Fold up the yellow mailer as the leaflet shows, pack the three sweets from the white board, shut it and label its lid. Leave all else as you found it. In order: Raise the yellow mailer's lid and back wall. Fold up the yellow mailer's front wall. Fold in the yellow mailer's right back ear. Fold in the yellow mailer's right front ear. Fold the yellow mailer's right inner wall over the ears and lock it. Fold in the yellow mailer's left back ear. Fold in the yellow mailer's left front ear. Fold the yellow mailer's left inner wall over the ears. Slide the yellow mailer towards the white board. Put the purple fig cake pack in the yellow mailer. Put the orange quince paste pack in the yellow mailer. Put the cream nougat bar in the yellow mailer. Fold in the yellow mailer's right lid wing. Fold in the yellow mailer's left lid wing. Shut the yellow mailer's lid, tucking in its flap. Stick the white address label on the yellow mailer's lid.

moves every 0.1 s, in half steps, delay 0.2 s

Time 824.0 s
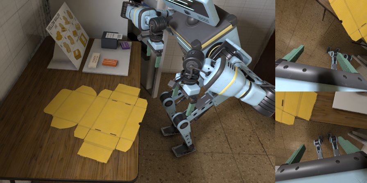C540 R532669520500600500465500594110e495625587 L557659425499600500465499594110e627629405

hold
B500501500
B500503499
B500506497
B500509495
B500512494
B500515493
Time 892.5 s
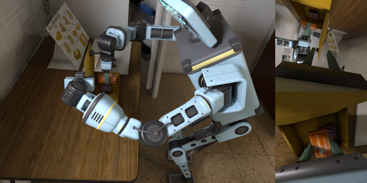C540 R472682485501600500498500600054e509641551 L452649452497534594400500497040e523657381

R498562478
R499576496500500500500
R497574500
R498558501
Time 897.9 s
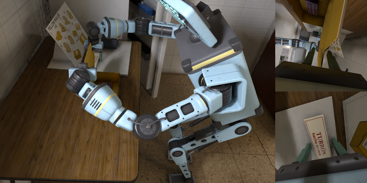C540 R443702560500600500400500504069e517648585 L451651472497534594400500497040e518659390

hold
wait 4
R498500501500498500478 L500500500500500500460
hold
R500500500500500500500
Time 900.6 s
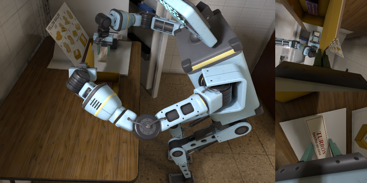C540 R462685553499600500400499500048e523642598 L451651472497534594400500497002e518659390

R535492386
R524496379
R511498379
R498500379e461494403
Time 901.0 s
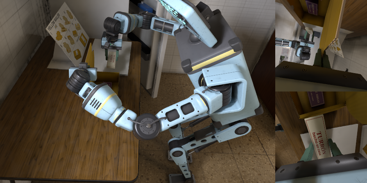C540 R474682532500600500400500498048e520642593 L451651472497534594400500497002e518658389

R491502379e466490396
R490502381e473492391
R491504392e480492398
R491508408
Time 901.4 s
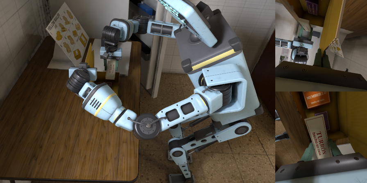C540 R475682507500600500400500498048e512641573 L451651472497534594400500497002e518658390

R493524437
R496544462
R497558487
R500562497
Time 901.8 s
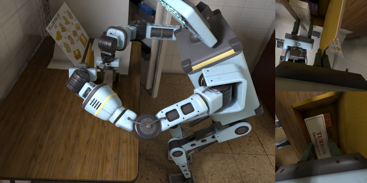C540 R473685487500600500400500498048e509641554 L451651472497534594400500496002e518658389

R500552500
R500534500
R500516500
hold
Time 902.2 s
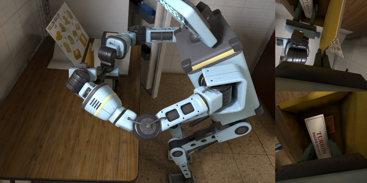C540 R473697485500600500400500498048e510648553 L451651472497534594400500497002e518658389

hold
R500502500500500500518
hold
hold
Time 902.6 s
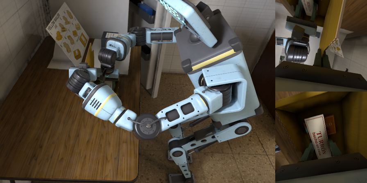C540 R473699485500600500400500498048e510649553 L451651472497534594400500497002e518658389

hold
R500474500500498500500
R500430500
R499408508497498500500e496448508
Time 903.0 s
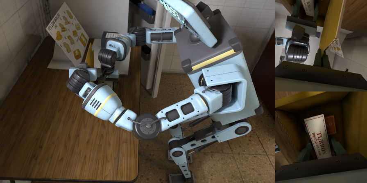C540 R473699485500600500400500498066e510649553 L451651472497534594400500497002e518658389

R501424520494498499500
R500446548486498498500
R502464583473500498500
R500472610463500499500
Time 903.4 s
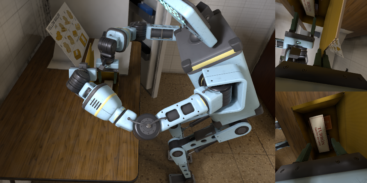C540 R473684487500600498400500496066e509641555 L451651472497534594400500497002e518658389

R500474622458500498500
R494472617455500498500e560532636
R482470603449500497500e560528611
R467468590442500498500
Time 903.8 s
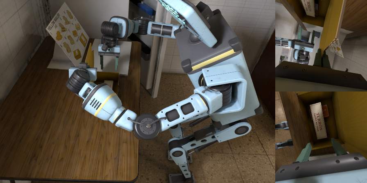C540 R473677508501596473400500496066e515646583 L451651472497534594400500497002e518658389

R457470578439500497500
R444470562440500499500
R430476537448500498500
R426482516458498498500
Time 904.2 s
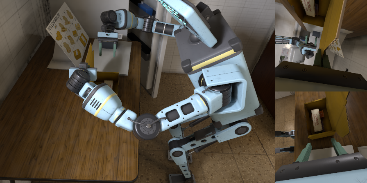C540 R466670528502577437400500496066e527653602 L451651472497534594400500497002e518658389

R429488498468498498500
R434492488473500498500
R436492484476502499500
R447494481480500501500
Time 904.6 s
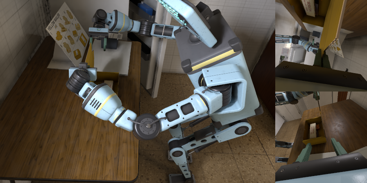C540 R452666533504552415400500496066e523657595 L451651472497534594400500497002e518658389

R460494478486500501500
R467496478489500499500
R476496473492500499500
R491498456
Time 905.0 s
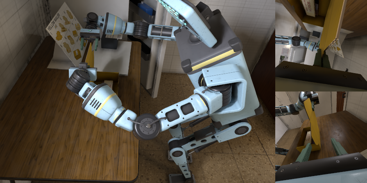C540 R440664530504538408400500496066e515652580 L451651472497534594400500497002e518658389

R510502454
R528502468500502500500e522552554
R541500481
R549500474
